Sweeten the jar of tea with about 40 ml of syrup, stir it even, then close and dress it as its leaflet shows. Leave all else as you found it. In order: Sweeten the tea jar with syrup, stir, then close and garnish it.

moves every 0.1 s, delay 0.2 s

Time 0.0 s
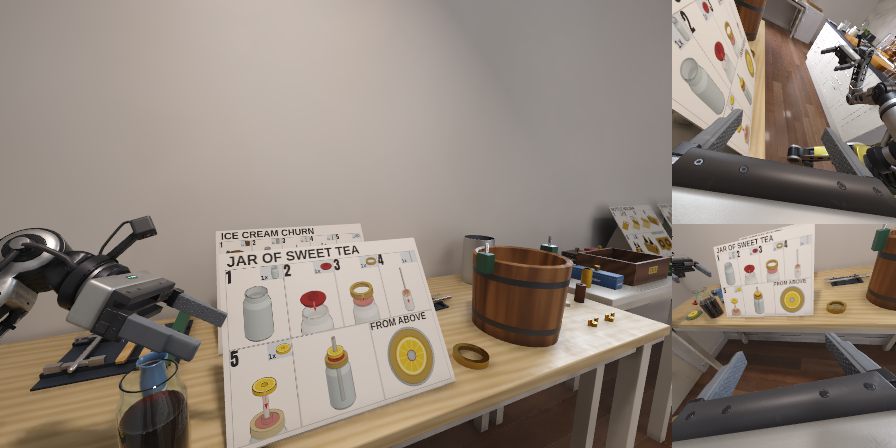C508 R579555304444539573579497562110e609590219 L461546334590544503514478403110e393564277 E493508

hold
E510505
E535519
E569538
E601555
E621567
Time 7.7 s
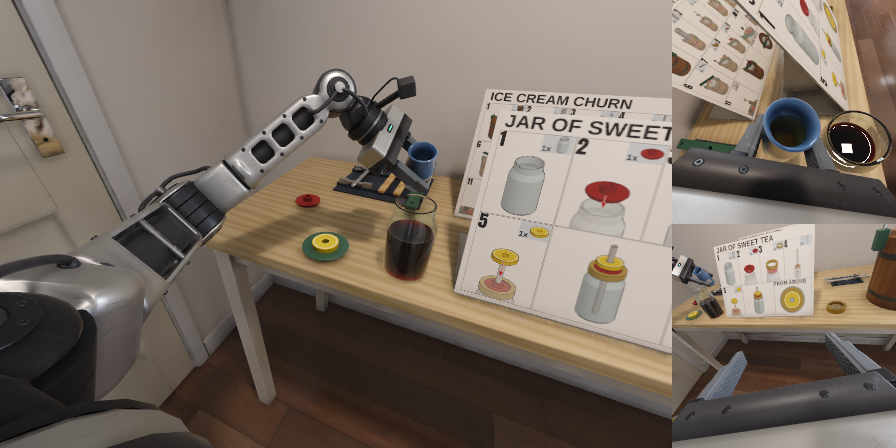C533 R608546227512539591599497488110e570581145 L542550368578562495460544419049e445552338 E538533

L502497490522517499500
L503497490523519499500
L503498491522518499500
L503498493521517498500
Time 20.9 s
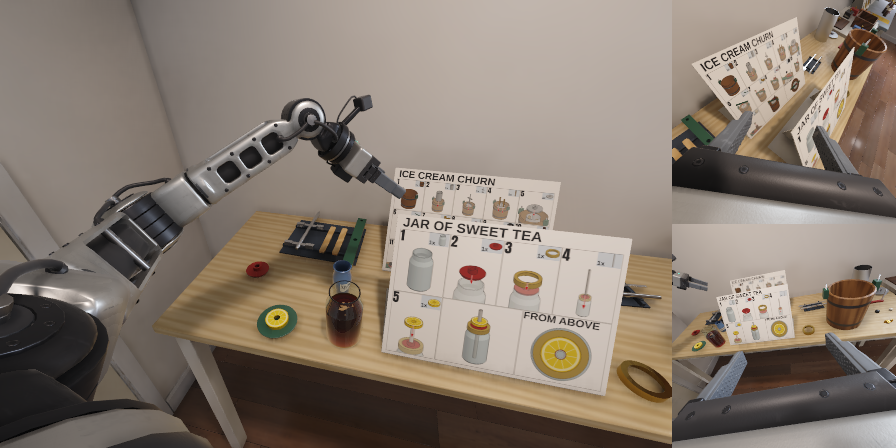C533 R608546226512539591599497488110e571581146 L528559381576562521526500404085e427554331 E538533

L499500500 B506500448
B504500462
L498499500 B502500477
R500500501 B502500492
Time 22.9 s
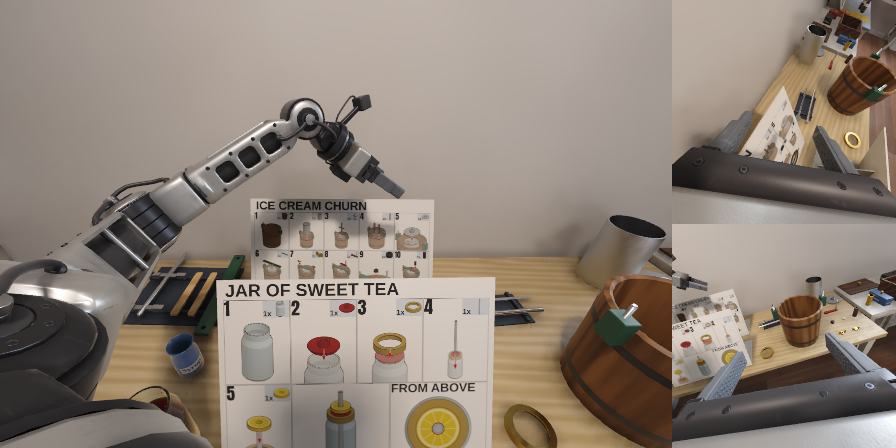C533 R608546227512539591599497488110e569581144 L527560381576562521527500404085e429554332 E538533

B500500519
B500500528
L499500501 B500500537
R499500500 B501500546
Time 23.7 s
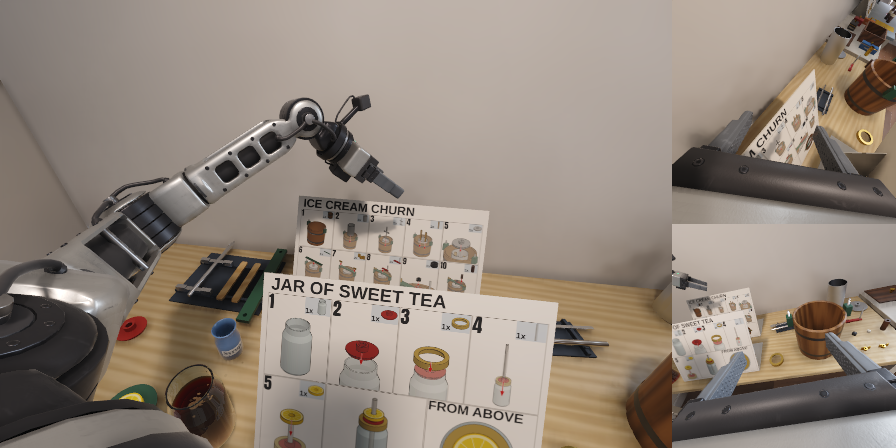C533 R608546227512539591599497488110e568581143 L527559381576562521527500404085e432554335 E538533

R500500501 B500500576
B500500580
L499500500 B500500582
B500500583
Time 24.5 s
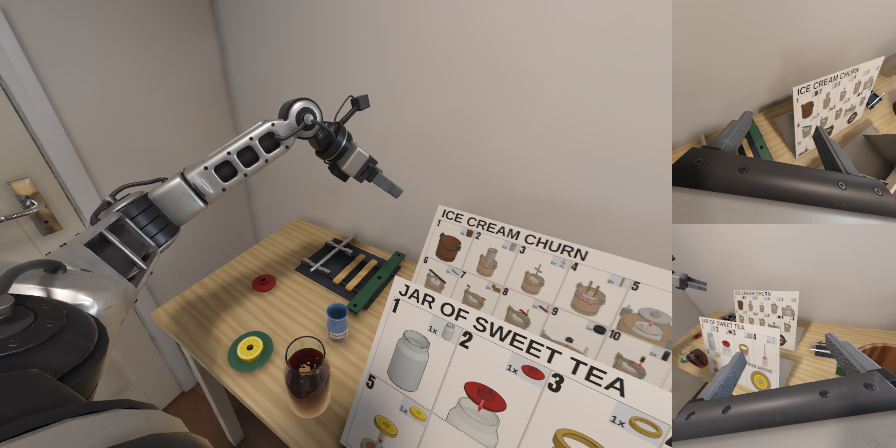C533 R608546227512539591599497488110e568581142 L527559381576562521527500404085e433554335 E538533

B500500574
B500500569
B500500563
B500500556
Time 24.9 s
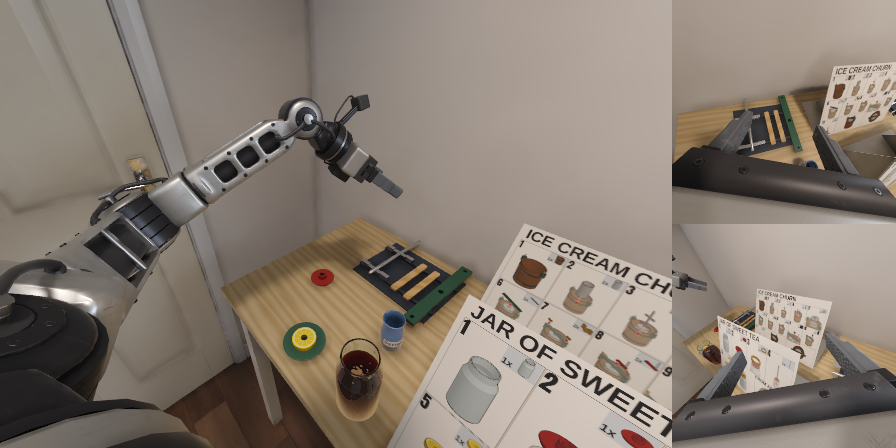C533 R608546227512539591599497488110e568581143 L527559381576562521527500404085e432554335 E538533

R500500499 L501500500 B500500549
B500500541
L501500499 B500500533
R500500499 L501500499 B500500524
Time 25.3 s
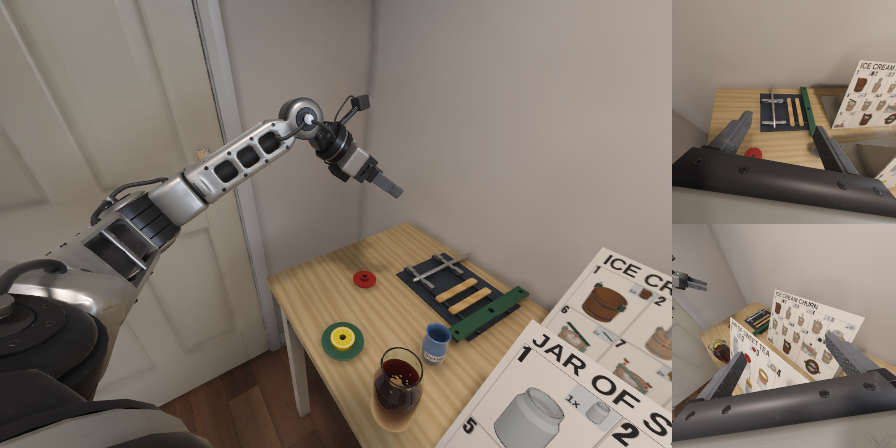C533 R608546227512539591599497488110e569581144 L527559381576562521526500404085e431554334 E538533

L501500500 B500500514
R500500499 L502500500 B500500506
hold
hold
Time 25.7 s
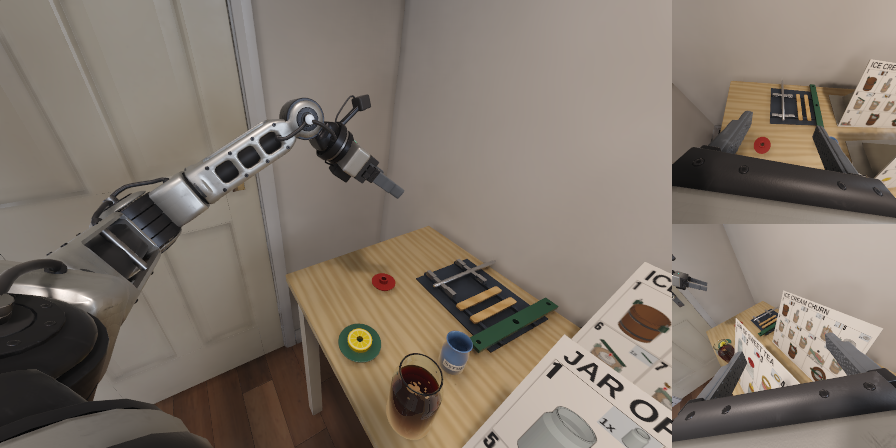C533 R608546227512539591599497488110e570581145 L527559381576562521527500404085e430554333 E538533

hold
hold
E491502
E470508
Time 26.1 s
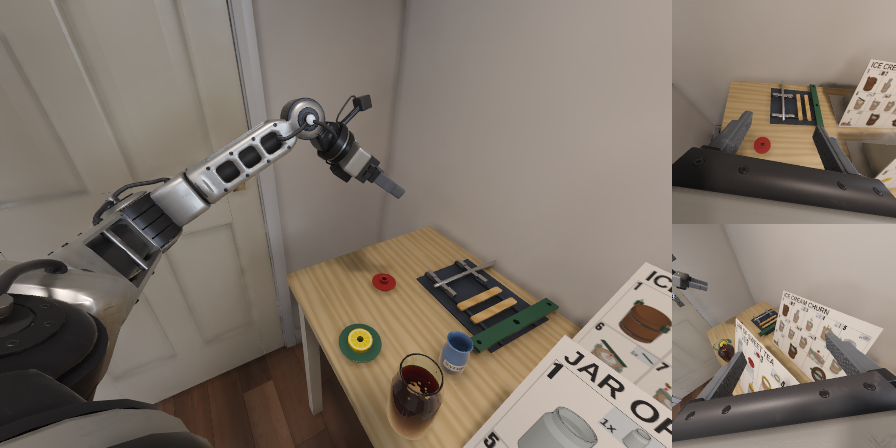C533 R608546227512539591599497488110e570581145 L527559381576562521527500404085e430554334 E538533

E438515
E405523
E376530
E358534
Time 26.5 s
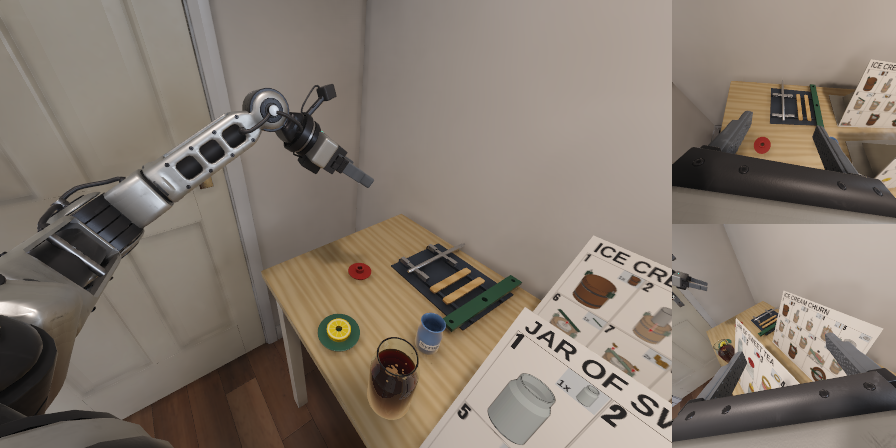C535 R607545243498539592600497503110e582580157 L504558384572562532541500409085e415553322 E529535

E351536
E357535
E375530
E403523
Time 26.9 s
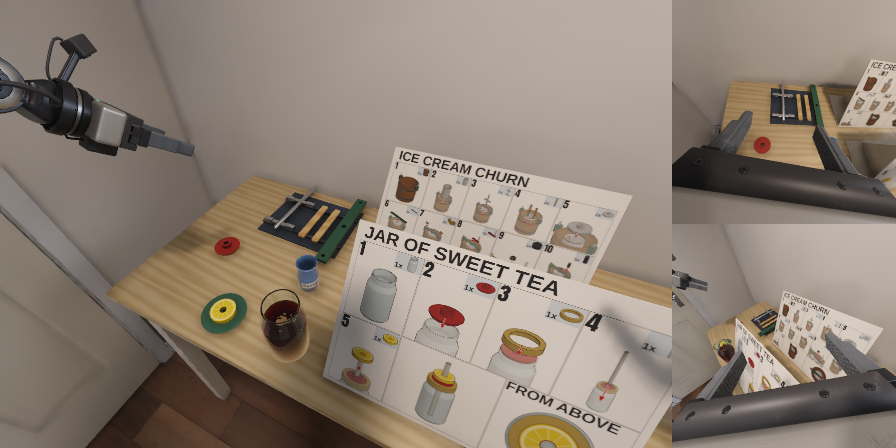C543 R581542303447539575581497559110e609578217 L418556362541562567585500447085e378551261 E496543

E439515
hold
hold
hold
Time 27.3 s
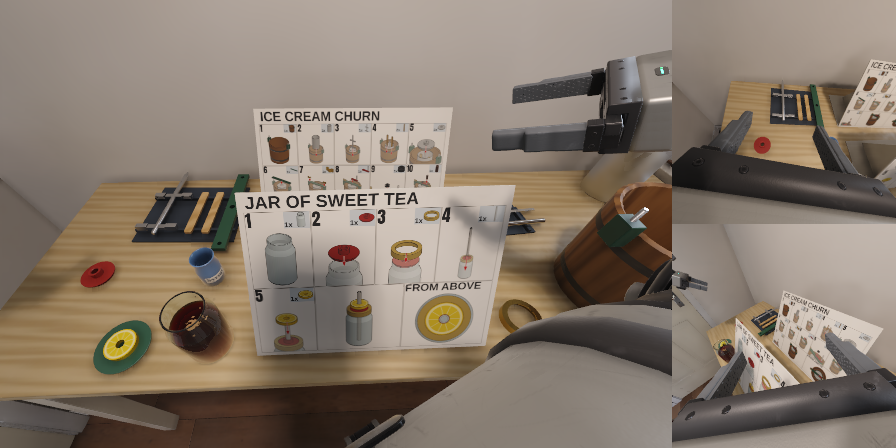C549 R547541331421539548551497586110e606576263 L373554321512562578599500485085e376549213 E472549

hold
hold
hold
R507506507496507501460
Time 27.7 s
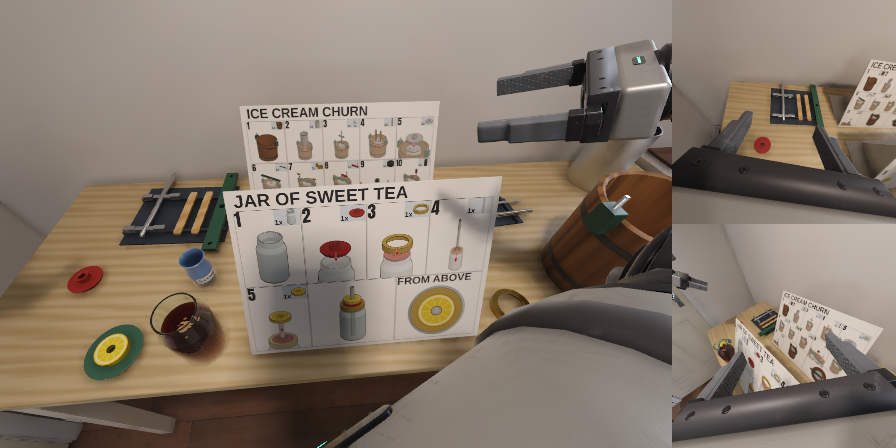C549 R544540332420539546549497587110e605576265 L371554318510562578599500487085e377549210 E471549

R515512514492514502460
R522518521489520502460
R527521525487524502460
R530524526486526503460
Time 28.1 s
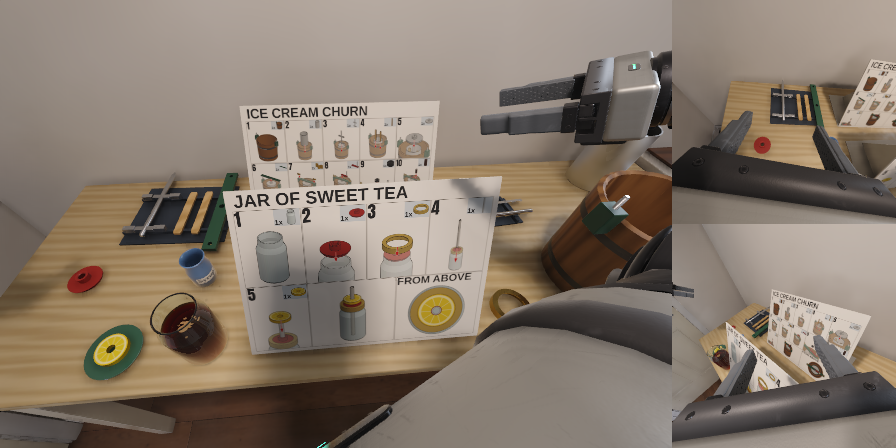C549 R548544336426541554561505579070e605576263 L371554318510562578599500487085e377549210 E471549

R531526526486527503487
R531527526485528503500
R531528525485528503500
R531528524485528502500
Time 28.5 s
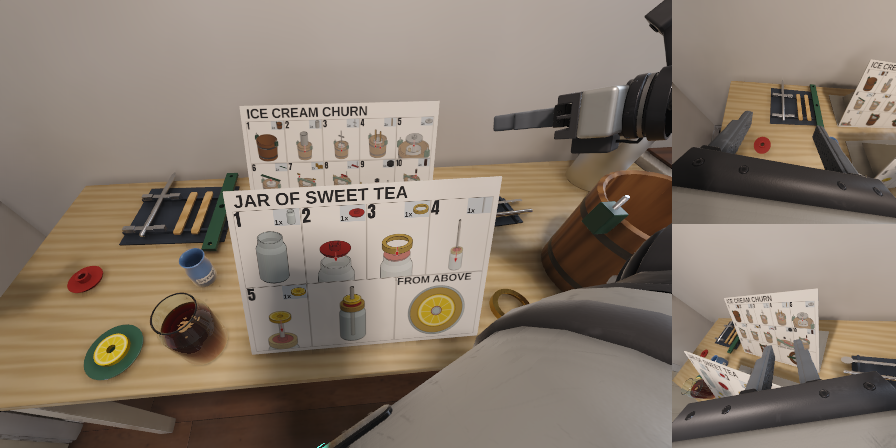C549 R561554347448551568585522548027e606575259 L371554318510562578599500487085e377549210 E471549

R532529523486527502500
R532530523486527502500
R532531522485528502500
R531532521485528502500e508485520
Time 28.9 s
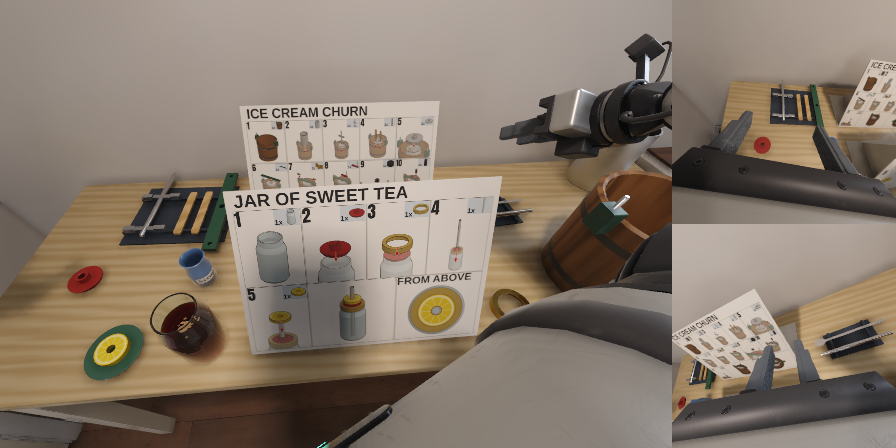C549 R573565356471563572595531511027e609571261 L371554318510562578599500487085e377549210 E471549

R530533520486528502500e507485522
R530534519486528502500e505485526
R530534519486528502500
R529534519486528503500
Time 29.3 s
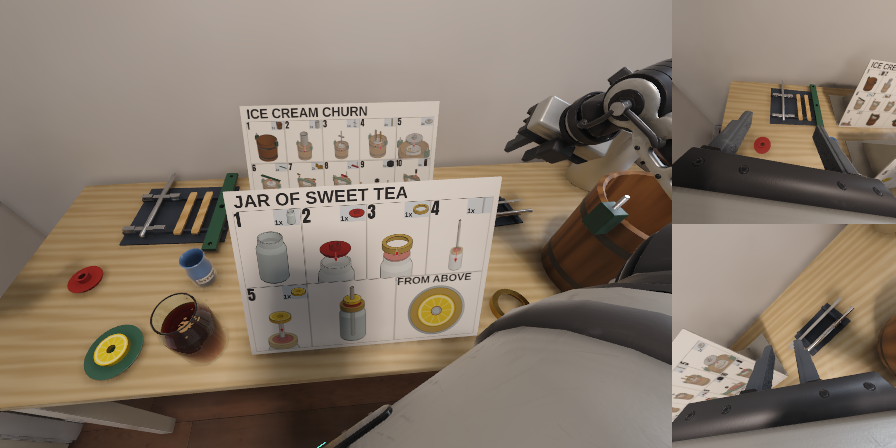C549 R588581366499579561587531461027e612565269 L371554318510562578599500487085e377549210 E471549

R528536518487528503500
R527537518487528503500
R524535517487526502500e497465540
R519526512490520502500e497464533
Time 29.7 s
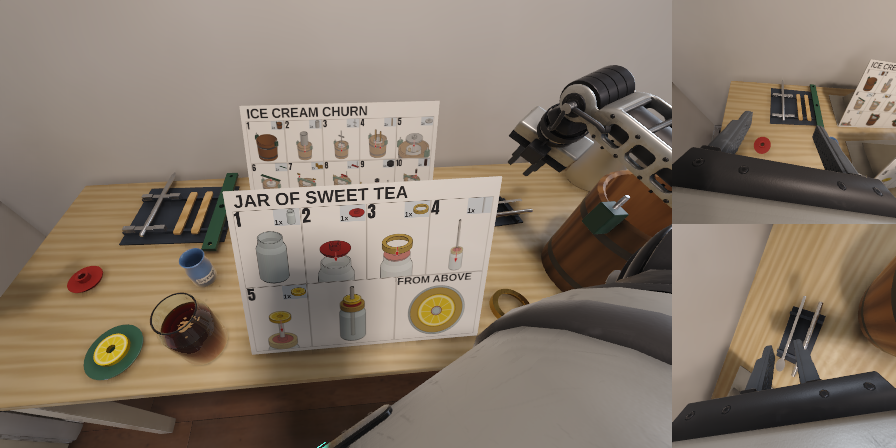C549 R600596374517590540561522424027e612558282 L371554318510562578599500487085e377549210 E471549

R514518508494514501500e495476524
R511514505495511501500e492492518
R510513506495511501500e489505516
R509514507495511502500
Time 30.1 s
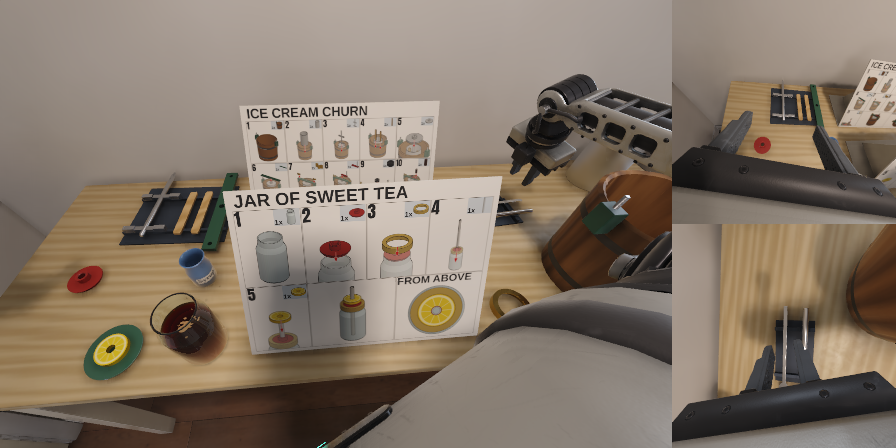C549 R608607379524595521538511408027e610546296 L371554318510562578599500487085e377549210 E471549

R511520508495512502500
R513527509494514501500
R510527507494511501500
R506520505497506500500
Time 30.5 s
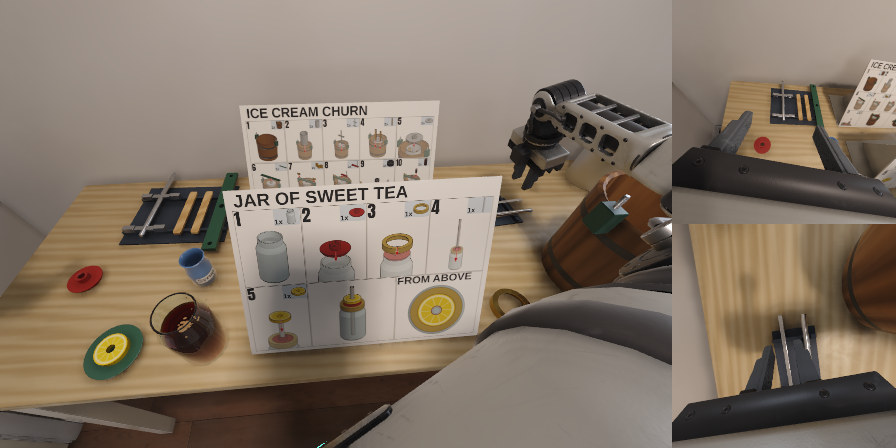C549 R612612382524596511523506403027e604551304 L371554318510562578599500487085e377549210 E471549

R504511502
R502505501500501500500
R501502501
hold
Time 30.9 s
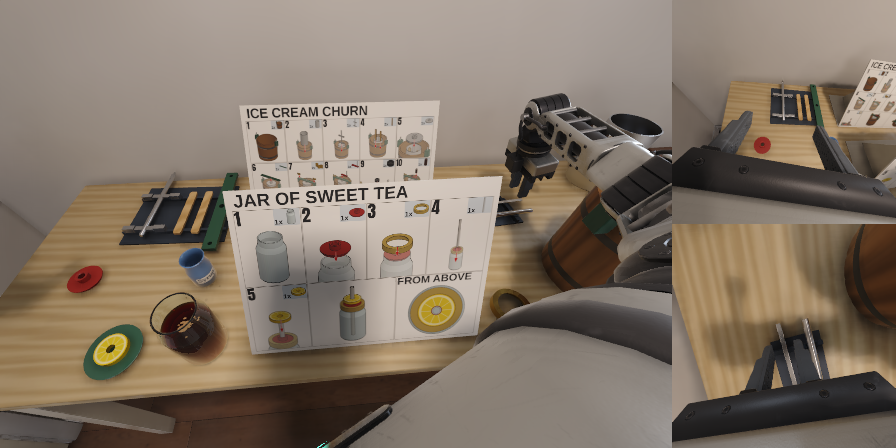C549 R616621384524597503512500401027e595558311 L371554318510562578599500487085e377549210 E471549

hold
R503506502500498500500
R505514503500497500500
R506520503500497500500
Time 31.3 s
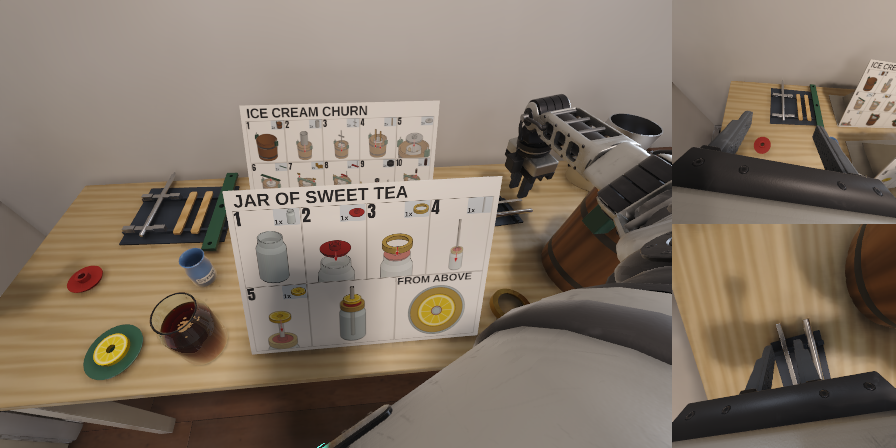C549 R616622384524597503512500401027e594558311 L371554318510562578599500487085e377549210 E471549

R506521503500497500500
R505518502
R503513501
R501507501
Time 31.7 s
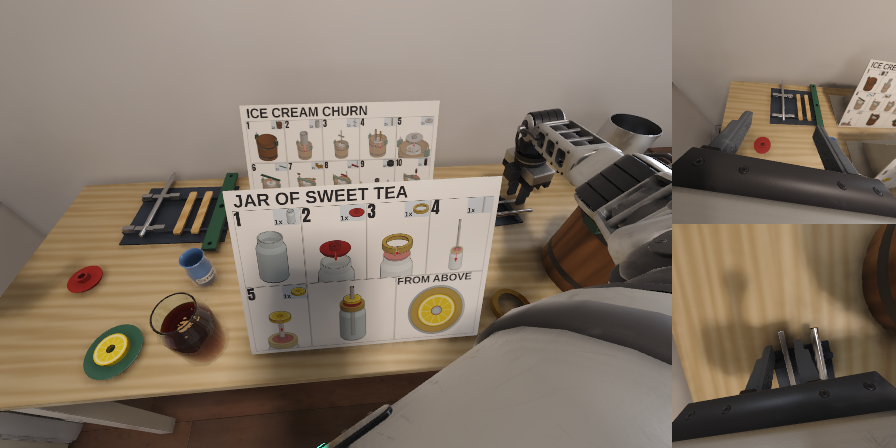C549 R618630385523597504516500401027e590560314 L371554318510562578599500487085e377549210 E471549

hold
hold
R501500500
R501500500500500500472
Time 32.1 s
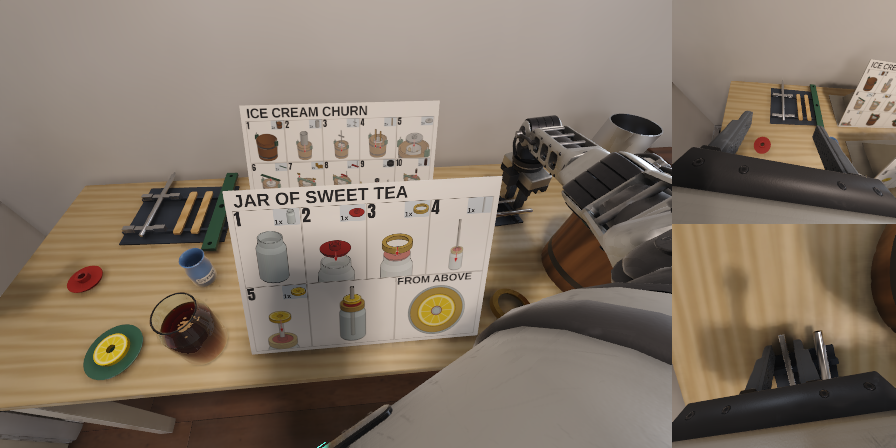C549 R619633385524597504516500401027e587561316 L371554318510562578599500487085e377549210 E471549

hold
hold
hold
hold
